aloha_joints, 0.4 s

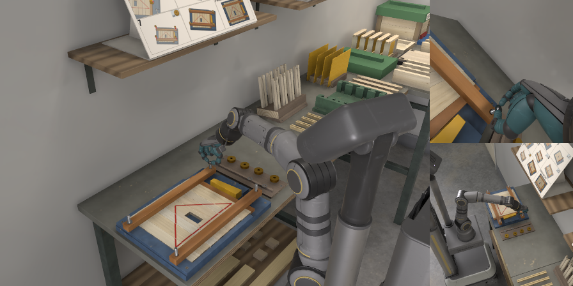R joints -19 3 -43 97 21 48 -33, 496 -120 64, 1 0 -100, 100 1 1, 5, tips 14 26 91, 15 49 92, 6 38 53. Torso joints 265. Base. Camera -221 674 807, 56 -64 -53, -75 -66 -1
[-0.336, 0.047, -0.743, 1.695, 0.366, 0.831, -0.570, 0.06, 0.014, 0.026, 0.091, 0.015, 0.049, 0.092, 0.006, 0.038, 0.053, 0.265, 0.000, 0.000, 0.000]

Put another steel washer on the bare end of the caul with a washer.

[-0.333, 0.050, -0.739, 1.742, 0.384, 0.785, -0.593, 0.00, 0.016, 0.031, 0.088, 0.016, 0.044, 0.089, 0.006, 0.038, 0.053, 0.265, 0.000, 0.000, 0.000]
